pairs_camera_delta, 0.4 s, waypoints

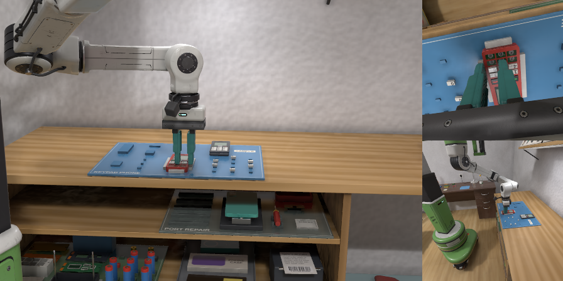R -62 41 1253, -1 97 24, -100 -3 6, 20. Base. Camera 366, 1 -97 -23

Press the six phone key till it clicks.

position x=+9 y=-7 z=-2 rotation rx=+0.0 ry=+0.0 rz=+0.0 grip=+1
